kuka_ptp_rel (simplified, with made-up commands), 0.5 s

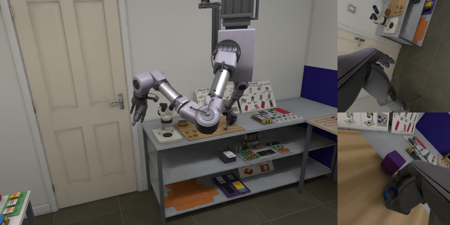R joints -24 34 47 8 -48 129, 13 -692 806, 0 0 -100, -62 -79 0, 29, tips 15 23 124, 22 67 125, 5 68 125, -11 40 60, -27 38 55. L joints 8 49 127 68 -90 -59, 451 359 1212, 34 25 -90, -12 97 23, 96, tips 15 12 123, 26 -106 124, 5 -106 125, -16 -106 122, -40 -102 103. Torso joints 762. Base. Camera 11 1400 1639, 24 -91 -33, -97 -24 -5

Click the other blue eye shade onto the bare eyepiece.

R: PTP_REL {A1 -8.28, A2 3.98, A3 12.64, A4 4.03, A5 -5.60, A6 3.24}
R: GRIP(14.4)
R: SET_thumb({thumb_x 0.1, thumb_y 4.3, thumb_z -3.1})
R: SET_index({index_x 0.0, index_y -2.2, index_z -1.5})
R: SET_middle({middle_x 0.0, middle_y -2.3, middle_z -1.0})
R: SET_ring({ring_x -0.1, ring_y 1.8, ring_z -3.0})
R: SET_little({little_x -0.1, little_y 1.2, little_z -3.5})
L: PTP_REL {A1 -0.08, A2 -0.07, A3 0.06, A4 -0.06, A5 0.01, A6 0.03}
L: GRIP(95.7)
